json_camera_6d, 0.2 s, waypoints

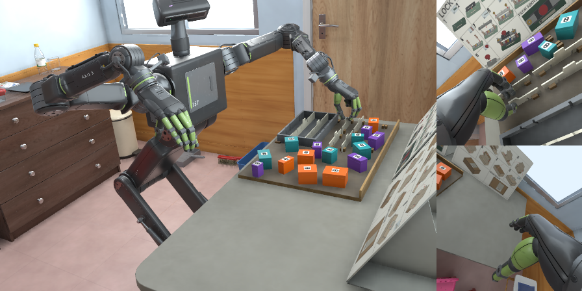R -104 -15 1051, 10 91 41, 79 18 -58, 96, tips 15 -12 123, 21 106 124, 4 106 125, -13 107 122, -28 104 102. L 470 -106 1585, 14 91 38, -85 -9 53, 13, tips 15 -33 124, 23 -61 125, 7 -62 125, -10 -41 66, -21 -39 59. Camera 658, -10 -91 -41
{"right": {"position": [-0.104, -0.015, 1.051], "rotation": [0.601, -0.384, 0.702, 0.794, 0.179, -0.582], "gripper": 0.096, "thumb": [0.015, -0.012, 0.123], "index": [0.021, 0.106, 0.124], "middle": [0.004, 0.106, 0.125], "ring": [-0.013, 0.107, 0.122], "little": [-0.028, 0.104, 0.102]}, "left": {"position": [0.470, -0.106, 1.585], "rotation": [-0.513, 0.397, -0.761, -0.846, -0.086, 0.526], "gripper": 0.013, "thumb": [0.015, -0.033, 0.124], "index": [0.023, -0.061, 0.125], "middle": [0.007, -0.062, 0.125], "ring": [-0.010, -0.041, 0.066], "little": [-0.021, -0.039, 0.059]}}

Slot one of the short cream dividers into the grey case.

{"right": {"position": [-0.105, -0.015, 1.051], "rotation": [0.600, -0.384, 0.702, 0.794, 0.178, -0.581], "gripper": 0.096, "thumb": [0.015, -0.012, 0.123], "index": [0.021, 0.106, 0.124], "middle": [0.004, 0.106, 0.125], "ring": [-0.013, 0.107, 0.122], "little": [-0.028, 0.104, 0.102]}, "left": {"position": [0.471, -0.100, 1.588], "rotation": [-0.514, 0.397, -0.761, -0.846, -0.086, 0.526], "gripper": 0.006, "thumb": [0.015, -0.037, 0.124], "index": [0.024, -0.057, 0.125], "middle": [0.007, -0.058, 0.125], "ring": [-0.010, -0.040, 0.066], "little": [-0.021, -0.040, 0.060]}}
